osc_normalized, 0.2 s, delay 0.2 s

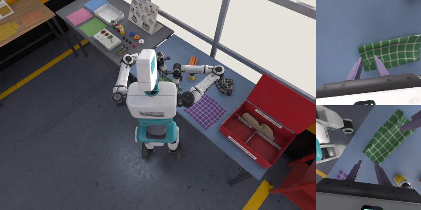R 322 -168 103, 0 0 -100, 97 -23 0, 50. L 501 -23 44, 0 0 -100, -77 -64 0, 44. Base. Camera -618 -163 1489, 48 10 -87, 5 -100 -8

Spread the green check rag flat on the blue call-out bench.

[0.000, 0.000, 0.000, 0.000, 0.000, 0.000, 0.21, 0.001, -0.004, -0.009, 0.000, 0.000, 0.000, 0.31, 0.000, 0.000, 0.000]
